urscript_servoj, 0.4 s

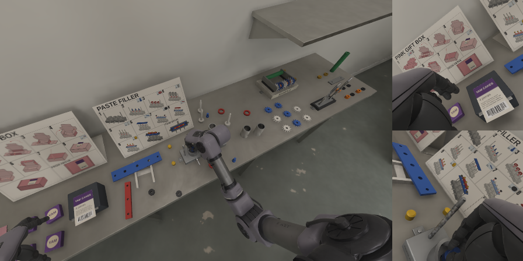R joints 8 -3 111 13 -84 -21, 504 -210 81, 1 3 -100, 92 40 2, 3, tips 16 36 124, 21 54 125, 5 55 125, -12 43 56, -28 40 51. L joints 2 39 134 31 -92 26, 443 358 216, 0 0 -100, -100 0 0, 96, tips 15 12 123, 26 -105 124, 5 -106 125, -16 -106 122, -40 -102 103. Torso joints 527. Base. Head -34 58. Camera 217 -39 776, 44 -30 -85, -56 -83 0
servoj([0.1461, -0.0444, 1.9341, 0.2319, -1.4660, -0.3628]) # right
rq_move(246) # right
set_thumb([0.016, 0.036, 0.124]) # right
set_index([0.021, 0.054, 0.125]) # right
set_middle([0.005, 0.055, 0.125]) # right
set_ring([-0.012, 0.043, 0.056]) # right
set_little([-0.028, 0.040, 0.051]) # right
servoj([0.0398, 0.6838, 2.3461, 0.5463, -1.6100, 0.4583]) # left
rq_move(0) # left
set_thumb([0.015, 0.012, 0.123]) # left
set_index([0.026, -0.105, 0.124]) # left
set_middle([0.005, -0.106, 0.125]) # left
set_ring([-0.016, -0.106, 0.122]) # left
set_little([-0.040, -0.102, 0.103]) # left
set_torso([0.527])
set_base([0.000, 0.000, 0.0000])
set_head([-0.5922, 1.0105])

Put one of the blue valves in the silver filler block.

servoj([0.1347, -0.0450, 1.9094, 0.2306, -1.4306, -0.3725]) # right
rq_move(255) # right
set_thumb([0.017, 0.052, 0.119]) # right
set_index([0.020, 0.044, 0.121]) # right
set_middle([0.005, 0.048, 0.122]) # right
servoj([0.0394, 0.6848, 2.3461, 0.5469, -1.6093, 0.4589]) # left
